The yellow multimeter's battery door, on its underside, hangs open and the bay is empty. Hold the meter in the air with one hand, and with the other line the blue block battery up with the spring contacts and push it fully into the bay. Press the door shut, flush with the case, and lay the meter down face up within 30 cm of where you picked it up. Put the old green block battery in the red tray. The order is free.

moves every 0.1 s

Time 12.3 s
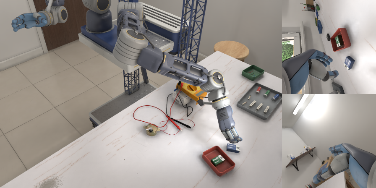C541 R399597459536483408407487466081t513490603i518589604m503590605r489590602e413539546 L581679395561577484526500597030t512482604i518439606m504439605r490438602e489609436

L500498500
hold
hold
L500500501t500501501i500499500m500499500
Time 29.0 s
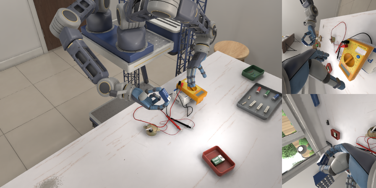C541 R515644412580442481549579463039t513516604i520568605m505568605r491536547e421612488 L558665460527588462576504565080t512510603i518411604m503411606r489410602e518576453

hold
hold
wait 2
L501506502
L501514502500499499500
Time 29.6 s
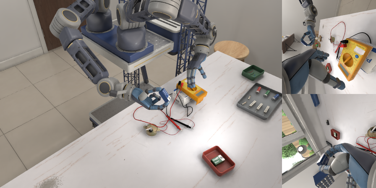C541 R515644412580442481549579463039t513516604i520568605m505568605r491536547e421612488 L559667461528588462576504565080t512510603i518411604m503411606r489410602e518576452

L502519501
L502521500500498500500e508519494
L503522500
L503520499
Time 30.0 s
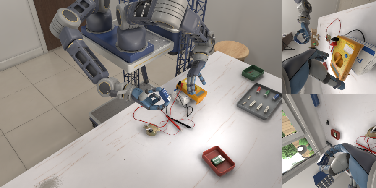C541 R515644412580442481549579463039t513516604i520568605m505568605r491536547e421612488 L560676460529588463575504566080t512510603i518411604m503411606r489410602e522584450

L504517498
L504515498
L503512498
L502509498
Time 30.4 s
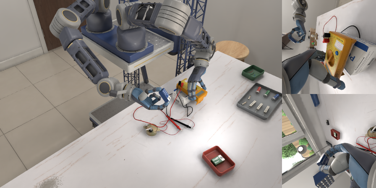C541 R515644412580442481549579463039t513516604i520568605m505568605r491536547e421612488 L561683459529588463575504566080t512510603i518411604m503411606r489410602e525589449

L501504499
L501501501
hold
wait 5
Lt500490501i500503501m500504499r500505500
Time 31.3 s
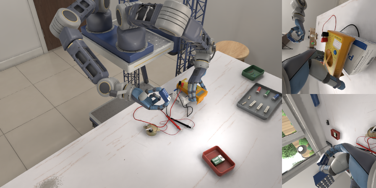C541 R515644412580442481549579463039t513516604i520568605m505568605r491536547e421612488 L561684458529588463575504566080t512510603i517411604m503411606r489410602e525590449

hold
Lt500491501m500504500r500505500
Lm500506500r500504500
Lt500498500r500505500
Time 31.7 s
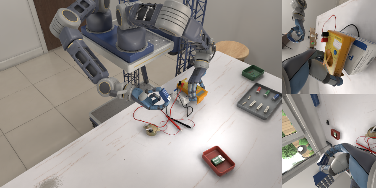C541 R515644412580442481549579463039t513516604i520568605m505568605r491536547e421612488 L561684458529588463575504566074t512502604i517412605m503417605r489416602e525590449

Lm500505500r500505500
Lm500505500r500505500
Lm500505500r500505500
Lt500497501i500502501m500501500r500502500
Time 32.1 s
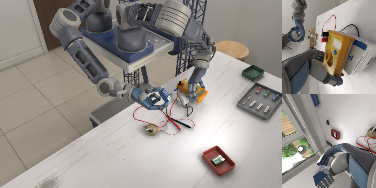C541 R515644412580442481549579463039t513516604i520568605m505568605r491536547e421612488 L561684458529588463575504566072t513502604i517413605m503422605r489422602e525590449

Lt500484501i500509502m500503500
Lt501470499i500517503m500506500r500503500
Lt502460494i500522503m500510499r500505500
Li500517502m500511499
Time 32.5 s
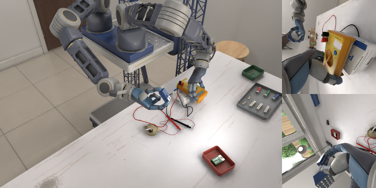C541 R515644412580442481549579463039t513516604i520568605m505568605r491536547e421612488 L561684458529588463575504566066t512499604i517418606m503422605r489422602e525590449

Lr500506500
hold
Li500514502
hold
R502497503498499501500 L500491500500499500500
R505495506495497503500 L501474500499498500500e490482503
R508493509491495505500 L503465497496494502500e491475507
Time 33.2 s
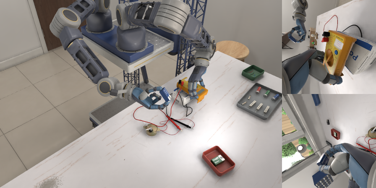C541 R516644413581443484548579461039t513516604i520568605m505568605r491536547e422611488 L561679458529588463574504567066t512499604i518418606m503422605r489422602e523586450

R510492511488493507500 L507472491492486505500e497478509
R510492512486492508500 L510482487489480507500
R510493512486491509500 L511489486487477509500
R509494512486491509500 L510491487487477511500
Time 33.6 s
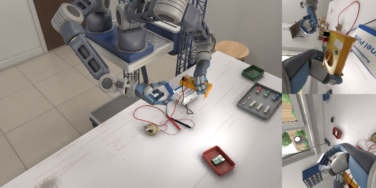C541 R520641418588452504544576452039t513516604i520568605m505568605r491536547e425606487 L565670453531585458553521582066t512499604i518418606m503422605r489422602e524579454

R509495513486491509500 L508493489488479512500
R508497512486491509500 L506493491488480514500
R508498512486490509500 L504494492488481517500
R506498511486491509500 L502496492489483519500
